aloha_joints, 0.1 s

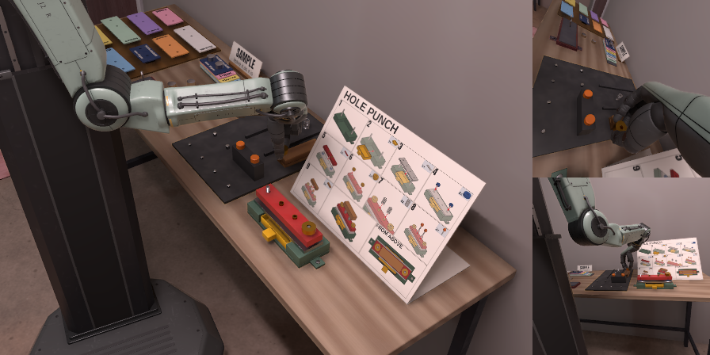R joints -73 8 86 37 -86 -79, 86 462 82, 0 1 -100, -89 46 1, 18, tips 20 37 148, 31 72 150, 8 76 150, -14 51 68. Torso joints 815. Base. Camera 1073 6 921, -70 30 -65, 39 92 0
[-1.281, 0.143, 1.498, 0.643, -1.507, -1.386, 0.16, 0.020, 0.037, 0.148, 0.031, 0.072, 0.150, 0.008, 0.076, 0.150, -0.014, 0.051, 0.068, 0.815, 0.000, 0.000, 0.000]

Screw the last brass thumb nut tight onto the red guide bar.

[-1.158, 0.105, 1.586, 0.646, -1.630, -1.450, 0.03, 0.022, 0.055, 0.142, 0.030, 0.064, 0.147, 0.007, 0.067, 0.146, -0.014, 0.051, 0.067, 0.815, 0.000, 0.000, -0.001]
